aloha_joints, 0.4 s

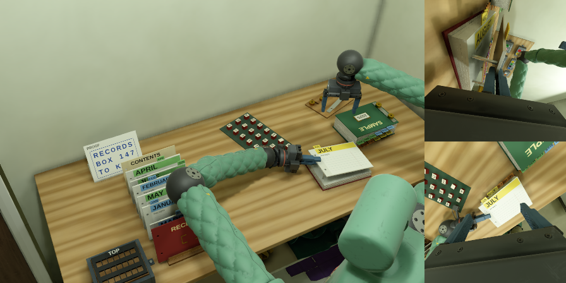R joints 113 88 -91 118 -79 108 80, 550 -571 258, 0 0 -100, -75 -66 0, 102. L joints 97 -8 -119 83 29 50 -31, 528 -458 77, -69 -72 -9, -4 -9 99, 5. Torso joints 540. Base. Camera -101 680 1388, 52 -49 -70, -68 -73 -1
[1.689, -0.136, -2.073, 1.453, 0.513, 0.877, -0.546, 0.04, 1.970, 1.540, -1.595, 2.065, -1.383, 1.886, 1.398, 0.93, 0.540, 0.000, 0.000, 0.000]

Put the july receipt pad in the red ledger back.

[1.681, -0.137, -2.073, 1.449, 0.510, 0.879, -0.548, 0.00, 1.970, 1.540, -1.595, 2.065, -1.383, 1.886, 1.398, 0.93, 0.540, 0.000, 0.000, 0.000]
